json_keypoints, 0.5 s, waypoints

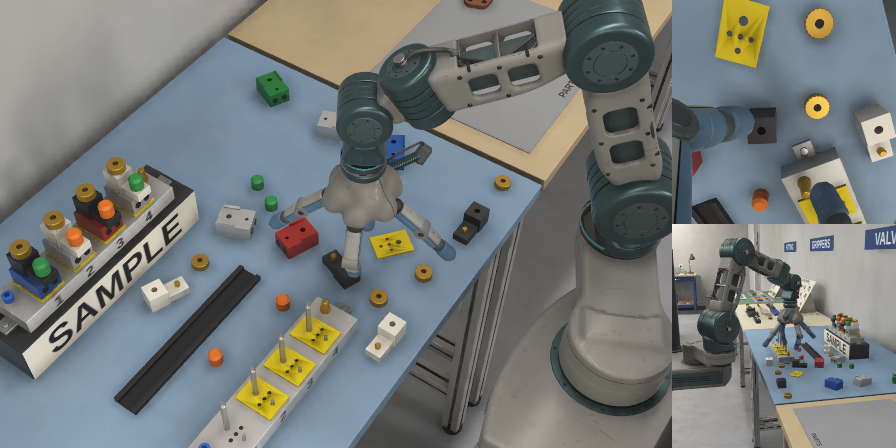R 432 44 105, 0 0 -100, -37 93 0, 64, tips 0 -42 158, 124 0 138, 0 41 158, -124 0 138. Base. Camera -20 742 1149, 37 -52 -77, -82 -57 0
{"arm": {"points": [432.0, 43.4, 225.1, 447.7, 4.5, 105.1, 416.6, 82.6, 105.1], "thumb": [0.0, -41.7, 157.8], "index": [124.3, 0.0, 137.8], "middle": [0.0, 41.5, 157.6], "ring": [-124.2, 0.0, 137.8]}, "base": [0.0, 0.0, 0.000]}

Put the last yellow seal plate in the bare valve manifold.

{"arm": {"points": [437.1, -35.8, 219.8, 417.8, -73.1, 99.9, 456.3, 1.3, 99.8], "index": [123.7, 0.0, 138.3], "middle": [0.0, 41.6, 157.5], "ring": [-123.7, 0.0, 138.3]}}
